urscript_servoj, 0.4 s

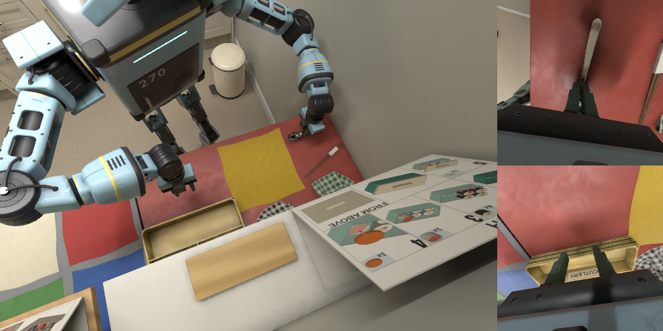R joints 115 43 -118 125 -107 71 -75, 395 -192 135, 16 -6 -99, 34 94 0, 46. L joints 64 51 -63 87 66 -82 -77, 488 354 23, 1 -1 -100, 95 -32 1, 6. Torso joints 484. Base. Camera 666 -180 964, -22 24 -94, 66 75 4
servoj([2.0086, 0.7464, -2.0544, 2.1843, -1.8613, 1.2381, -1.3032]) # right
rq_move(149) # right
servoj([1.1199, 0.8848, -1.0929, 1.5198, 1.1454, -1.4280, -1.3371]) # left
rq_move(242) # left
set_torso([0.484])
set_base([0.000, 0.000, 0.0000])

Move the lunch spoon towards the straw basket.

servoj([1.1401, 0.8806, -1.0855, 1.6007, 1.1468, -1.4867, -1.2640]) # left
rq_move(244) # left
set_base([0.000, 0.000, 0.0003])
